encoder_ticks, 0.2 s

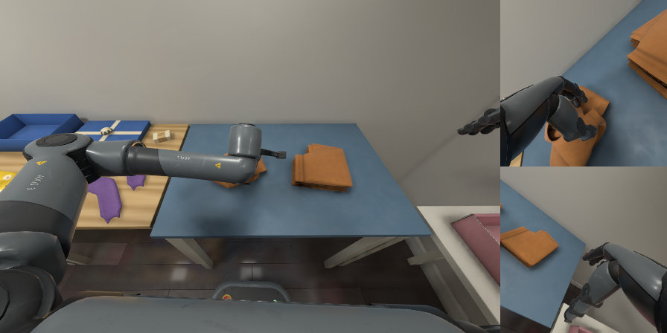R joints -18 69 59 129 86 -99 17, 382 -471 1073, 0 0 -100, 100 0 0, 96, tips 17 -13 122, 29 106 123, 6 107 125, -18 107 121. L joints 69 48 -78 125 38 -83 92, 517 3 853, 0 0 -100, -100 4 0, 50, tips 17 -14 124, 27 -80 125, 6 -80 125, -16 -80 121. Torso joints 550. Base. Head 2 50. Camera 127 3 1300, 64 2 -77, 3 -100 0
1847,2831,2722,3513,3027,919,2244,96,17,-13,122,29,106,123,6,107,125,-18,107,121,2829,2600,1162,3465,2483,1100,3092,50,17,-14,124,27,-80,125,6,-80,125,-16,-80,121,550,0,0,2048,2070,2616

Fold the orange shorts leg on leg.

1846,2829,2721,3514,3025,920,2244,96,17,-13,122,29,106,124,6,107,125,-18,107,121,2823,2598,1138,3457,2462,1120,3099,45,17,-18,124,27,-77,125,6,-79,125,-16,-79,121,551,0,0,2048,2070,2616
